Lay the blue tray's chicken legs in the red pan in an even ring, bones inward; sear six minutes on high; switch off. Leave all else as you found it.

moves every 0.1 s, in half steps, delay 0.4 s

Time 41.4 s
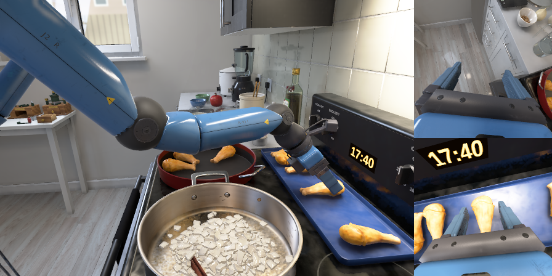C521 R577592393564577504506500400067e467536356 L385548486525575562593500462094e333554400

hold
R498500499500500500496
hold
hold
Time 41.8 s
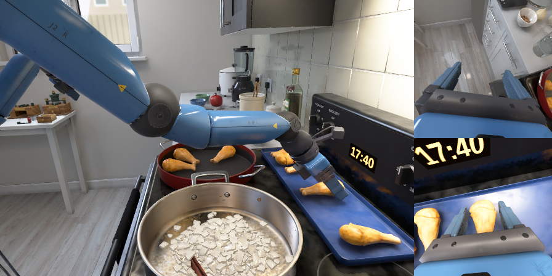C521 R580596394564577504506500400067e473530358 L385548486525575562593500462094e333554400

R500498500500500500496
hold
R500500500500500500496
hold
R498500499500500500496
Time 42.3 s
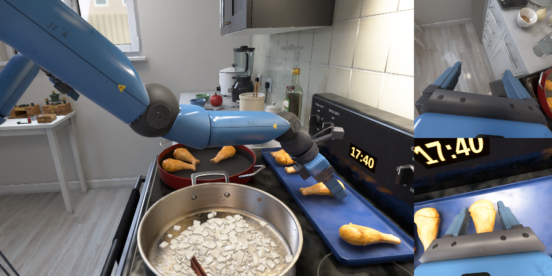C521 R580596394564577504506500400063e473530358 L384548486525575562593500462094e333554400

hold
hold
R500500500500500500496
hold
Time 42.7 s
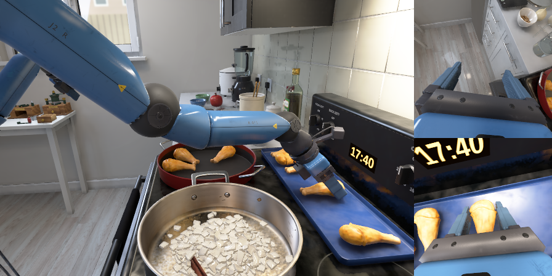C521 R580596394564577504506500400056e473530358 L385548486525575562593500462094e333554400

R500496500
R498484499502500501506
R496468499
R494450500
R492438499
R492444499
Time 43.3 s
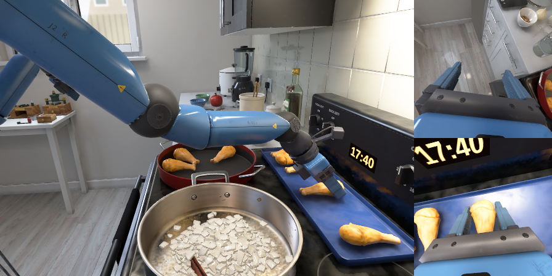C521 R580596394564577504506500400053e473531358 L385548486525575562593500462094e333554400

R496460500
R497482501
R500494500
hold
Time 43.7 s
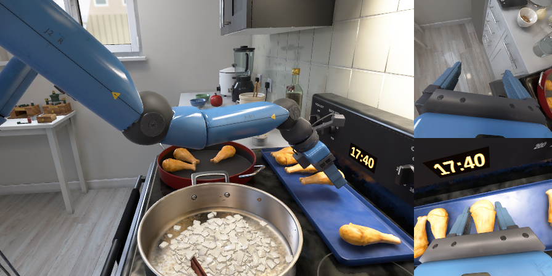C521 R579586393564577504506501400053e469534357 L385548486525575562593500462094e333554400

hold
R478494517
R456488536
R438486555498498499500
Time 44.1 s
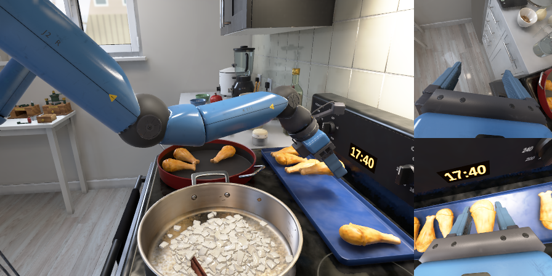C521 R578581394564577504506501400053e468534356 L385548486525575562593500462094e333554400

R424488567498496499500
R418492571500496500500
R418496571
R419502569500498500500
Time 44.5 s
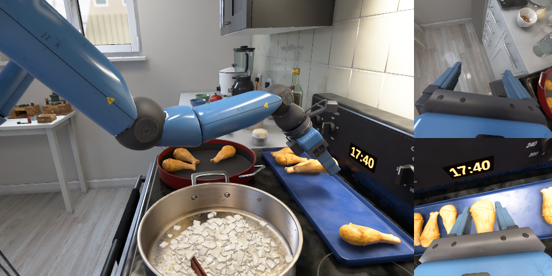C521 R574580397564577505506501400053e465536357 L385548486525575562593500462094e333554400

R417508569
R417512569500496500500
R417514569
R420518567500498500500
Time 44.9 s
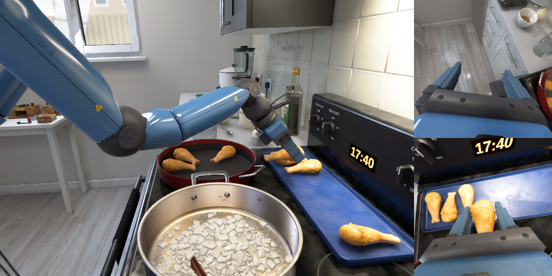C521 R556578413564577506509500400053e455541361 L384548486525575562593500462094e333554400

R426526563500498500500
R450544545
R480558524
R498556510
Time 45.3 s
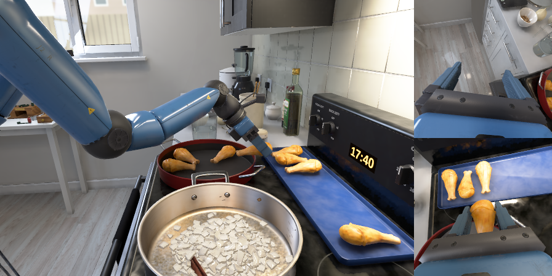C521 R538581428564577507511500401053e447543365 L385548486525575562593500462094e333554400

R503542503500500500510
R503522499
R498506499
hold
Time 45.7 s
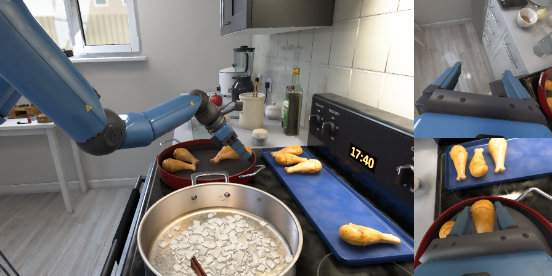C521 R527590438564576507511499401053e443543369 L384548486525575562593500462094e333554400

hold
hold
hold
hold
